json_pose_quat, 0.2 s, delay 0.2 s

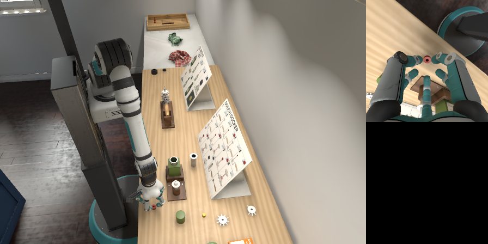R 129 -432 59, 0 0 -100, 54 84 0, 42, tips 0 -29 146, 28 -9 147, 17 24 146, -17 23 146, -28 -9 146. Base. Camera 72 -1038 1059, 24 70 -67, 94 -34 -2
{"arm": {"position": [0.129, -0.432, 0.059], "rotation": [0.001, 0.279, 0.960, 0.001], "gripper": 0.042, "thumb": [0.000, -0.029, 0.146], "index": [0.028, -0.009, 0.147], "middle": [0.017, 0.024, 0.146], "ring": [-0.017, 0.023, 0.146], "little": [-0.028, -0.009, 0.146]}, "base": [0.000, 0.000, 0.000]}

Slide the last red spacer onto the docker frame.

{"arm": {"position": [0.129, -0.432, 0.049], "gripper": 0.037, "thumb": [0.000, -0.027, 0.146], "index": [0.025, -0.008, 0.146], "middle": [0.016, 0.022, 0.146], "ring": [-0.015, 0.021, 0.146], "little": [-0.025, -0.008, 0.146]}}
